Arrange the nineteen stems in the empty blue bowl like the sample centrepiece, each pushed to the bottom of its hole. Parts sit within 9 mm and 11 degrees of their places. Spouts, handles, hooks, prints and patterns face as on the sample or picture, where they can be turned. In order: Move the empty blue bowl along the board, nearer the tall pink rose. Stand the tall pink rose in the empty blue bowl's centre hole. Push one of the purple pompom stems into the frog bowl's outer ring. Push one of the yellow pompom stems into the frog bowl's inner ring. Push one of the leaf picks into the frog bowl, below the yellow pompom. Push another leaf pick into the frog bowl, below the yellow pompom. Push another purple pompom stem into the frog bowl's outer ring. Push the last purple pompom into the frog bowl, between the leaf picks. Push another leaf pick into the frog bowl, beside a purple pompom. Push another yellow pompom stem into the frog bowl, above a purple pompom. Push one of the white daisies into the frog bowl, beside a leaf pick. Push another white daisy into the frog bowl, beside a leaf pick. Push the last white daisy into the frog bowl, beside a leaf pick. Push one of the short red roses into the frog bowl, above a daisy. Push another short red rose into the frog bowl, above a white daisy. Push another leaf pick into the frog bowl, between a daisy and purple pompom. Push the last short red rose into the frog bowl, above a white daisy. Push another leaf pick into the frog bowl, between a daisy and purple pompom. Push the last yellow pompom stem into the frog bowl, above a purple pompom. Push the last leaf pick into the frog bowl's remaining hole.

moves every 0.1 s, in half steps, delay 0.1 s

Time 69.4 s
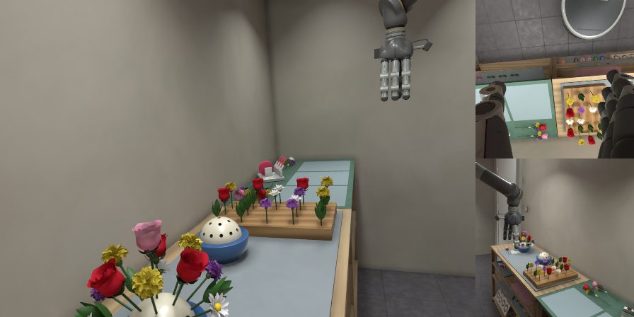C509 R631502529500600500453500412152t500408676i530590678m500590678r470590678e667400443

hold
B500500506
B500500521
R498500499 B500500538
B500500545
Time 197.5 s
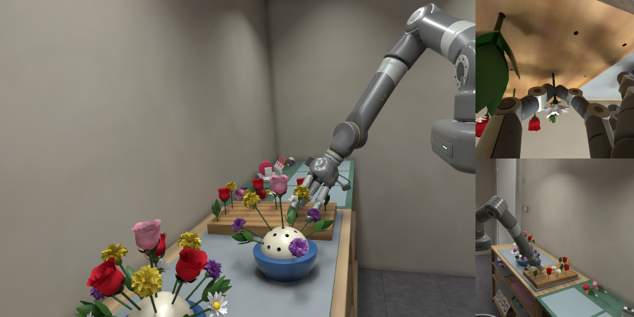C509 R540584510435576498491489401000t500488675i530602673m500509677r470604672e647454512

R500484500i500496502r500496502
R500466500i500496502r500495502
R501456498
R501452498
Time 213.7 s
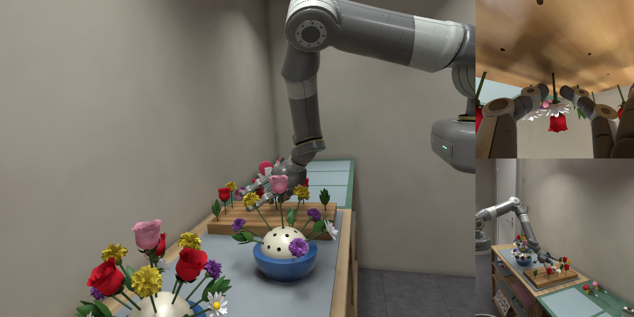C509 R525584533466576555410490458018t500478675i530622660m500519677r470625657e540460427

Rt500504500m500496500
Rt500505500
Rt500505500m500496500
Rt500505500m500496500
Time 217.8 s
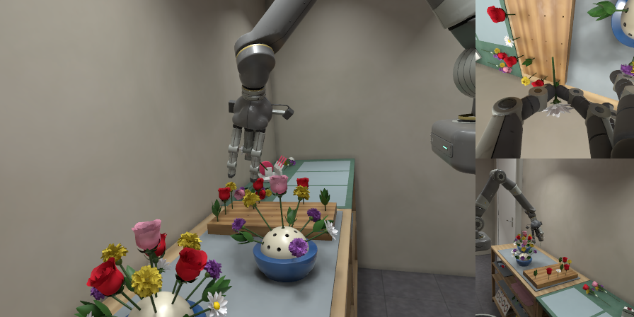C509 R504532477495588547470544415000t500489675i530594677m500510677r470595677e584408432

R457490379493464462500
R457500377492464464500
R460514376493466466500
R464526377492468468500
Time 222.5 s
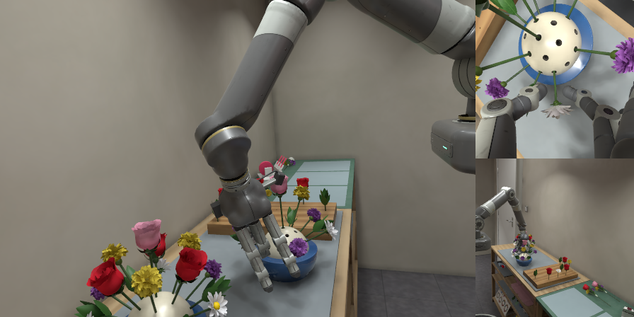C509 R502576428517590540534532412024t500475676i530622660m500523678r470620661e551438418

R506444487499500502500
R506434487498502504500t500499500i500504496
R509422495499504506500
R508408506500504511500
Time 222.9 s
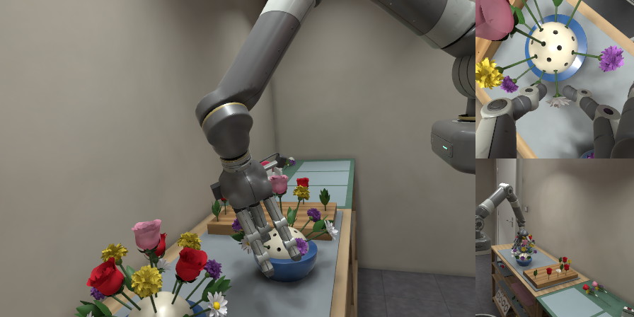C509 R503563426515591539532532411025t500475676i530622660m500523678r470624657e559427419

R515396522498506514500
R522390540497510518500
R529398565496512520500
R532416586496510520500
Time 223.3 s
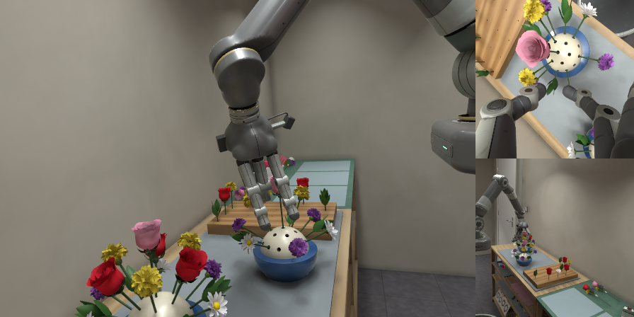C509 R505543430507593537524534409025t500474676i530622660m500523678r470625657e574415422

R536438603495510522500
R537458612494512524500
R540476618494514524500
R540492620493512525500
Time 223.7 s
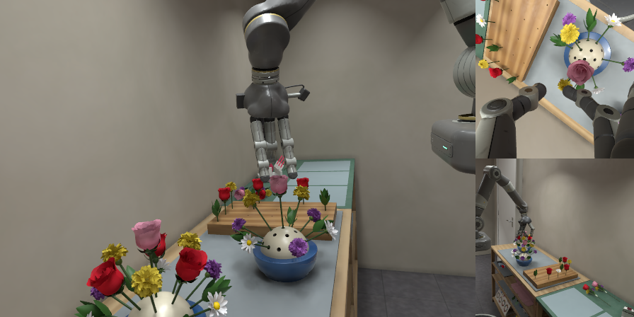C509 R514528455492594532509533406025t500474676i530622660m500523678r470625657e600401430

R539504621491512525500
R538514619491512525500
R534520607492512523500
R530522592493510521500
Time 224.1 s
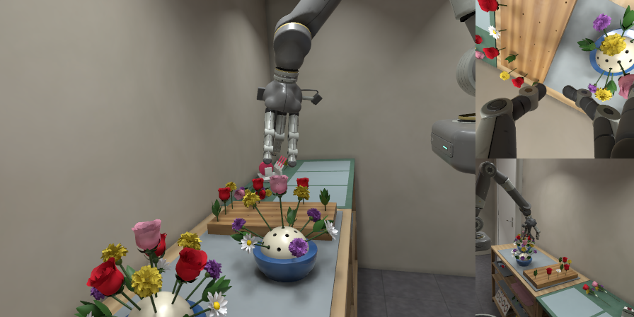C509 R522529481477593528494527404025t500474676i530622660m500523678r470625657e608399436

R524522580494508519500
R520522563494506513500
R515520550495504511500
R513518545496504509500
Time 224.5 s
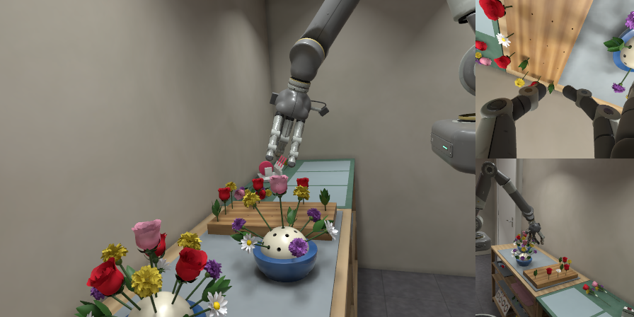C509 R527534497467591524485521403025t500474676i530622660m500523678r470625657e608401444

R514516543496504509500
R514518543495504511500
R515522546495504511500
R513522545496504509500
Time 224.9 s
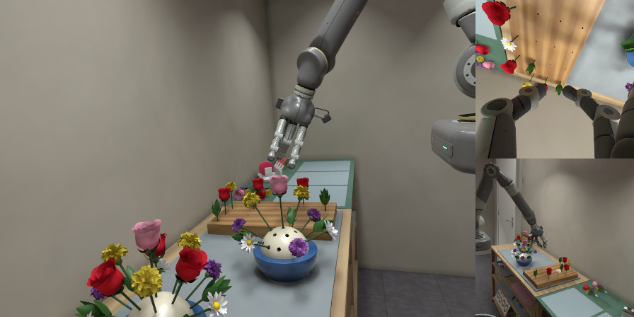C509 R530538507461589523481516403025t500474676i530622660m500523678r470625657e611403455

R513522545496504509500
R514524543495506511500
R514528548495506511500
R517536557494504513500
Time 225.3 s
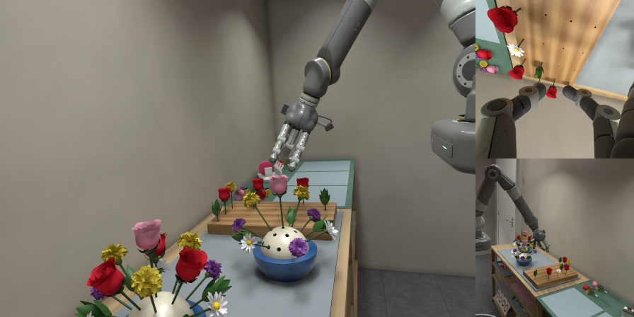C509 R533543516456587521476512404025t500474676i530622660m500523678r470625657e616407466

R520544565492506514500
R522550570491506516500
R523560573490506518500
R524570571490506518500
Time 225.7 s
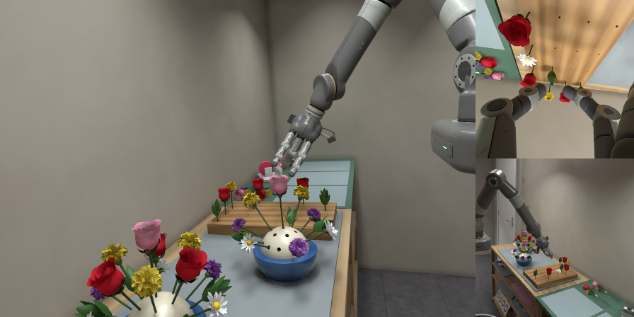C509 R537552530448584518472504404025t500474676i530622660m500523678r470625657e627418486

R520580565491506516500
R517588555492506514500
R512580538495506511500
R507564518496504509500
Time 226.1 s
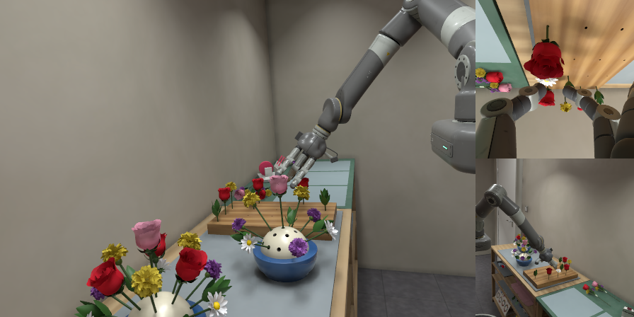C509 R541572546439578515467492406025t500474676i530622660m500523678r470625657e645447509

R503536503
R502514501
hold
R499500497
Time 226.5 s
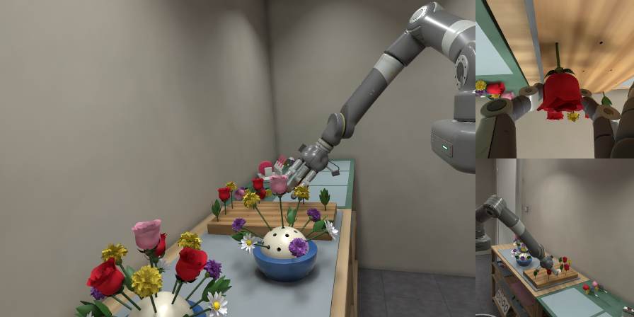C509 R542578547437576515466490406025t500474676i530622660m500523678r470625657e648453511

hold
hold
R489508500
R480516502
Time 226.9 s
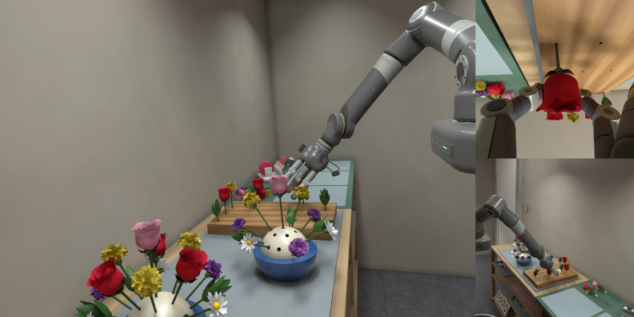C509 R541578547437576515466490406025t500474676i530622660m500523678r470625657e647454512

R476518505
R478514506
R478510506
R478510506t500503500i500503497m500498500
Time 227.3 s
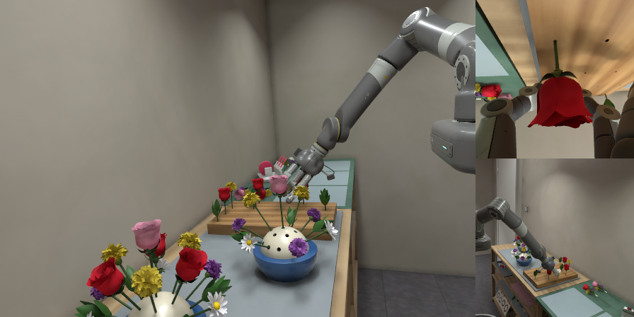C509 R536582548437576514466490406025t500474676i530622660m500523678r470625657e642457514

R479512504t500504499i500502498m500495499r500499501
R481510505t500502500i500503497m500498500r500500499
R488504502t500506498i500502498m500493498r500498501
Rt500500501i500505496m500501501r500501499
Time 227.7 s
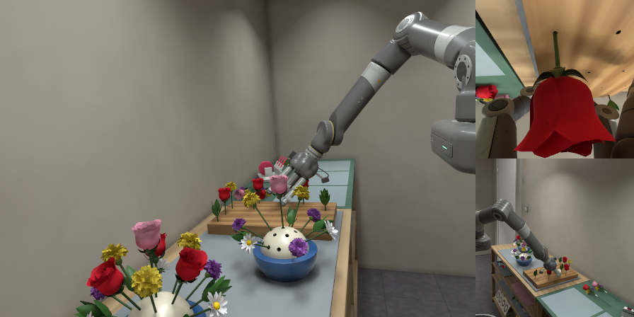C509 R532584549437576514466490406020t500477676i530620661m500520677r470624658e638459515

Rt500499500
Rt500502500m500499501
Rt500505500i500503497m500496500
Rt500505500m500495500
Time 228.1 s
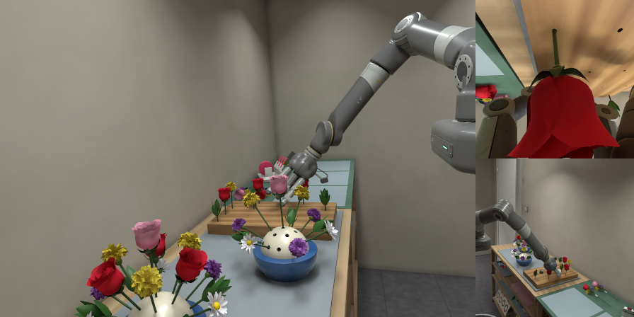C509 R532584549437576515466490406019t500478676i530623659m500520678r470625656e638459515

Rt500504500m500495500
Rt500504500m500495500
Rt500504500m500495500
Rt500504500m500495500
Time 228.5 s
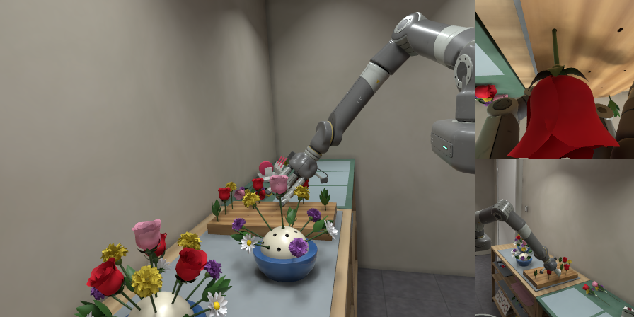C509 R532584549437576515466490406006t500484676i530621660m500513678r470625657e638459515

Rt500504500m500495500
Rt500499500m500499500
Rt500505498i500502498m500491496r500497503
Rt500510495i500498501m500483491r500493506
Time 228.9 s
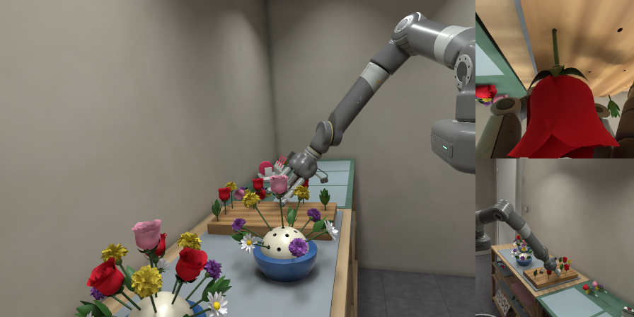C509 R532584549437576515466490406001t500485676i530621660m500510679r470625657e638459515

Rt500515493i500494505m500478488r500493506
Ri500493505r500492506
Ri500494504r500492506
Ri500496503m500480490r500492506
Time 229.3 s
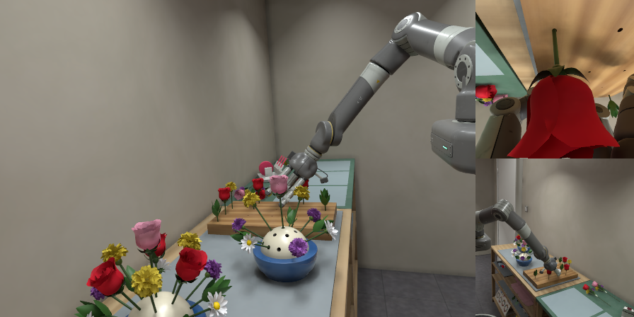C509 R532584549437576515466490406000t500487675i530612668m500508677r470616664e638459515

R500498500i500499500r500492505
R500482500r500492505
R500466500i500501499r500492505
R500456500i500495503r500492505
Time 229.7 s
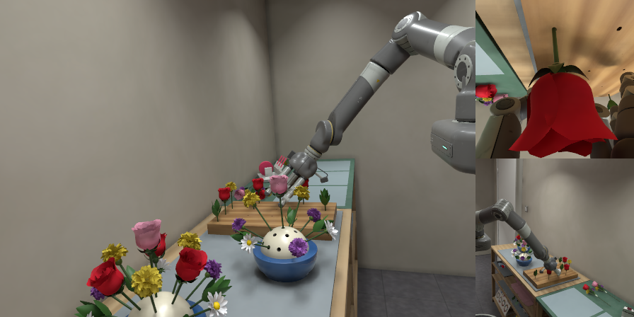C509 R532581549437576515466490406000t500487675i530607670m500508677r470607670e638456514

R499454497498502499500i500493504r500493504
R494456480488508493500
R487458460478516486500
R478468440471524481500i500496502r500498501
